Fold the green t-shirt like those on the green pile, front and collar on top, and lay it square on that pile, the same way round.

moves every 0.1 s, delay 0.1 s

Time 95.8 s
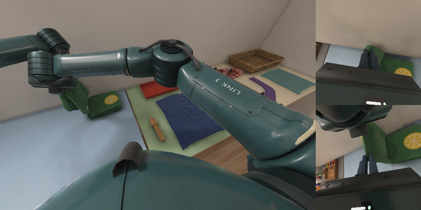C548 R399568336442565549581542540007e506529306 L385568365443571541582542540007e384524274 E488548

hold
hold
hold
hold
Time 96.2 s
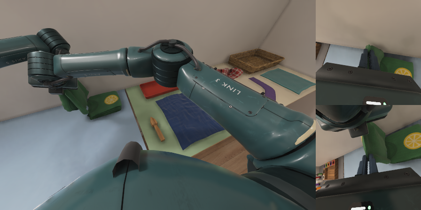C548 R399568336442565549581542540007e506529306 L385569365443571541582542540007e384524274 E488548

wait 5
R500500497499500500500 L500500498499500501500
R499500494499500501500 L499500495
R498501491499500502500 L499500492499500502500
R499502490499500503500 L498501490499500503500
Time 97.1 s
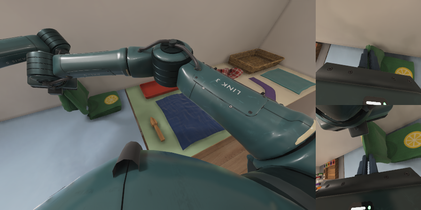C548 R399568335442565549581543539007e506529306 L385569364443571541581543539007e384524273 E488548

R499503490498501503500 L498503490498500503500
R499503491498501503500 L499504491498500503500
R500504492498500503500 L500505493498500503500
R501505495499500503500 L500506495498500503500
